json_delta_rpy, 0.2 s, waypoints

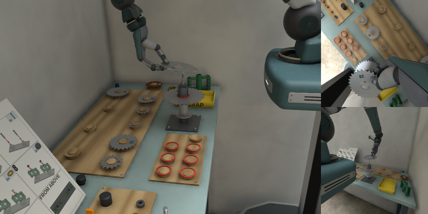R 456 4 223, -88 -8 -47, 46 11 -88, 0, tips 17 53 119, 24 63 126, 6 63 126. Base. Camera 248 951 533, 22 -87 -44, -97 -22 -5

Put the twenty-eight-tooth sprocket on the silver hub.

{"arm": {"position": {"x": -13.7, "y": -3.7, "z": -3.6}, "rotation": {"roll": -2.5, "pitch": 1.6, "yaw": -6.0}, "thumb": {"thumb_x": 4.0, "thumb_y": 18.0, "thumb_z": -12.0}, "index": {"index_x": -1.7, "index_y": -11.3, "index_z": -3.3}, "middle": {"middle_x": 0.0, "middle_y": -7.0, "middle_z": -2.0}}}
